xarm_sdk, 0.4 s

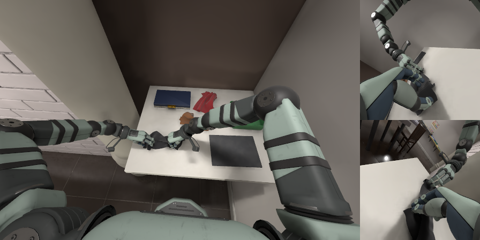R 429 59 16, 0 1 -100, -5 100 1, 0, tips 16 39 105, 22 46 107, 5 39 105, -9 36 47. L 421 199 22, 2 -37 -93, -1 93 -37, 36, tips 13 -15 105, 20 -64 105, 5 -64 105, -8 -34 56. Base. Head 5 54. Camera 127 8 670, 58 5 -81, 8 -100 0
right.set_servo_cartesian([428.8, 59.3, 15.5, 179.4, 0.3, -177.1])
right.set_gripper_position(0)
right.move_thumb(15.6, 38.7, 104.9)
right.move_index(22.1, 45.7, 106.5)
right.move_middle(5.2, 39.1, 105.0)
right.move_ring(-8.5, 36.2, 46.6)
left.set_servo_cartesian([420.7, 198.8, 21.9, -158.1, 0.5, -179.0])
left.set_gripper_position(380)
left.move_thumb(12.7, -15.1, 104.5)
left.move_index(20.0, -63.7, 105.5)
left.move_middle(4.9, -63.6, 105.2)
left.move_ring(-8.2, -33.8, 55.7)
base.move(0.0, 0.0, 0.0)
head.move(4.6, 54.4)

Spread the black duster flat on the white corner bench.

right.set_servo_cartesian([428.2, 54.2, 21.3, 179.4, 0.3, -177.1])
right.move_thumb(17.7, 73.1, 85.6)
right.move_index(15.3, 26.9, 98.2)
right.move_middle(3.0, 24.8, 95.5)
right.move_ring(-8.5, 35.7, 47.0)
left.set_servo_cartesian([420.7, 199.1, 20.7, -158.0, 0.5, -179.0])
left.set_gripper_position(420)
left.move_thumb(12.7, -11.4, 104.7)
left.move_index(19.9, -63.2, 105.7)
left.move_middle(4.9, -63.8, 105.3)
left.move_ring(-8.2, -33.6, 56.2)
base.move(0.0, 0.2, 0.0)
